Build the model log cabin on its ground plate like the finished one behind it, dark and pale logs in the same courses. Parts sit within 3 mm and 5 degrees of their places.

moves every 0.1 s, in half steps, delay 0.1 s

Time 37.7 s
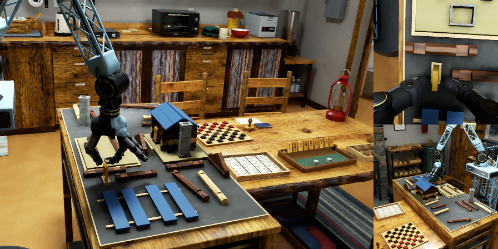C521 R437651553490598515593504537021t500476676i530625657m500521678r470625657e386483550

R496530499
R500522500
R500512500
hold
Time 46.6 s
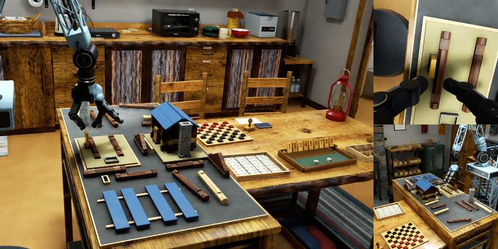C521 R410642610497599516587495548024t500475676i530620661m500523678r470620661e367470577

R556508451496462499500i500503497m500504500r500503497
R547510453497462497500
R545512454497462497500i500503497r500503497
R546514459497460495500i500503497r500506495
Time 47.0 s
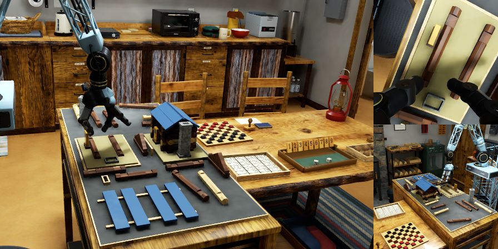C521 R421643600494599512571495570035t500470676i530618662m500528678r470618662e373472572

R543514460497460495500i500503497
R541514460497462495500i500503497r500505496
R541512460497462495500r500503497
R541512462497462495500i500505496
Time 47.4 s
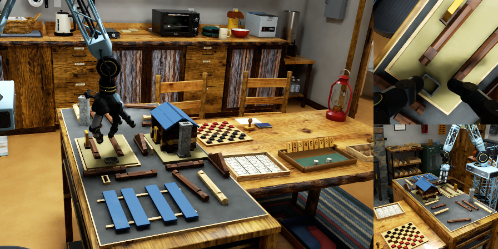C521 R430646592494599509549495587035t500469676i530616665m500528678r470623658e380476567

R541514462499462496500i500506495
R541514462499462496500
R541514460499462496500i500505496
R543512460499462496500i500505496
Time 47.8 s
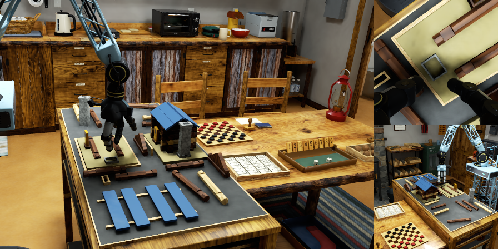C521 R439649584495600507523495597035t500469676i530619662m500528678r470624657e386480561

R542514458499462496500i500505496
R544514456499462494500i500503497
R546514457499462494500
R549516453501462496500
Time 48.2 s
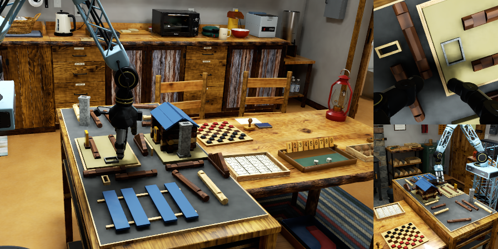C521 R448651576496600505496494600035t500469676i530623658m500528678r470624657e390485554

R552518450501462496500
R549520451501466496500
R544520458501472496500
R531522472501480496500
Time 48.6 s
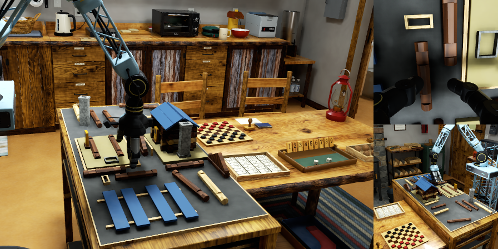C521 R458655566497600505471494595035t500469676i530624657m500528678r470625657e395491545

R518520481500488498500
R508510492498494498500
hold
hold
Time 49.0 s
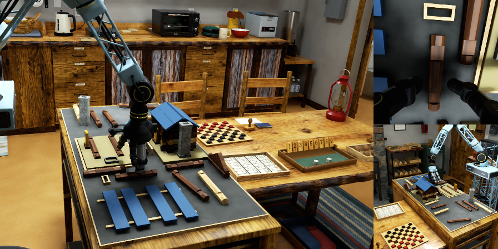C521 R462658562498600505462495593035t500469676i530624657m500528678r470625657e399495540

hold
R500510500
R500522502500502500500
R502530502
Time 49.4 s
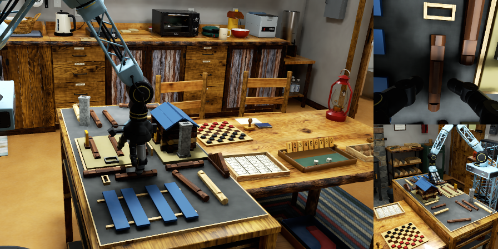C521 R462659563498600505463495593035t500469676i530624657m500528678r470625657e399495541

R502530502
R500526500
R500520502
R500510500
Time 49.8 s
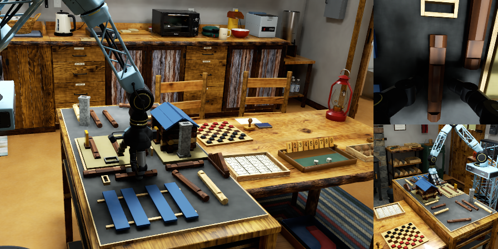C521 R462665563498600505463495593035t500469676i530624657m500528678r470625657e403499541

hold
hold
Rt500502500m500498500
Rt500505500m500494500
Rt500509500m500491500
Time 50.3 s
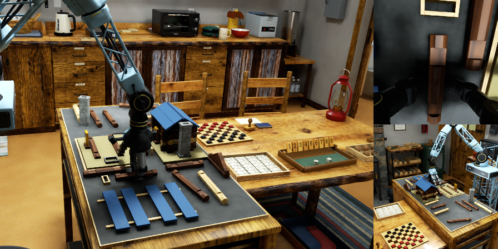C521 R462666563498600505463495593034t500470676i530624657m500528678r470625657e404500541

Rt500505500m500495500
Rt500505500m500494500
Rt500501500m500498500
Rt500511496i500497503m500482493r500497503
Rt500521491i500493506m500468484r500493506
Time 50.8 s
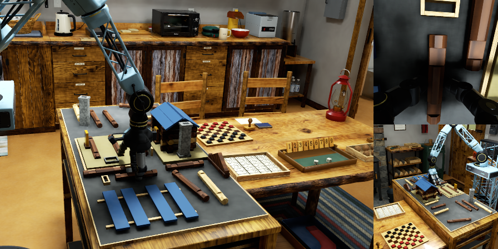C521 R462666563498600505463495593021t500476676i530624657m500521679r470624657e404500541

Rt500525488m500463480
Rt500523490i500492506m500466483r500492506
Rt500523490i500492506m500466483r500492506
Rt500524490i500492506m500464482r500492506
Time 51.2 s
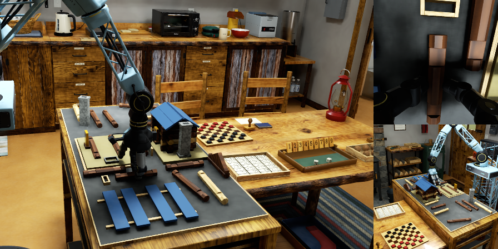C521 R462666563498600505463495593017t500478675i530616664m500519677r470616664e404500541

Ri500492505r500492505
R500498500i500492505r500492505
R500490500t500523490i500492505r500492505
R498478502i500492505m500465482r500492505
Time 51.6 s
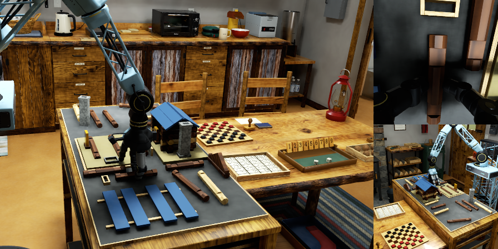C521 R462666563498600505463495593017t500478675i530607670m500519677r470606670e404500541

R492456507
R486440515
R472438535
R455450556
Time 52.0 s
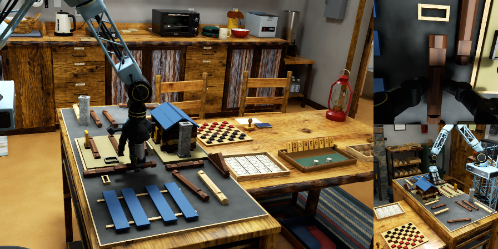C521 R460656565499600505463495593017t500478675i530600675m500519677r470600675e398494542

R442468571
R436484576
R434498576
R434506576
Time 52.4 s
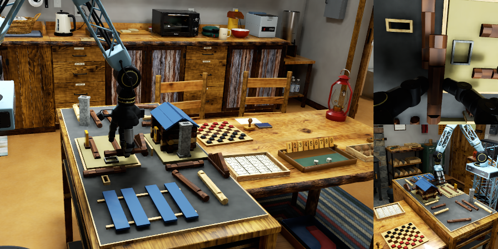C521 R448651579499600505463495593017t500478675i530600675m500519677r470600675e391486550

R434510576502502502500
R437510574
R442514567
R453520557
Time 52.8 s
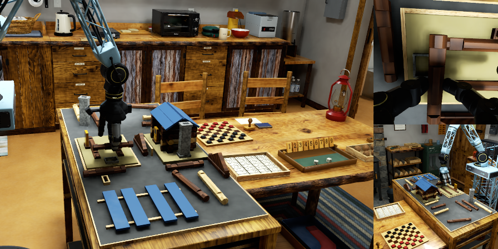C521 R435653594498600505464495593017t500478675i530600675m500519677r470600675e389482561

R470524536
R487522514
R498514502
hold
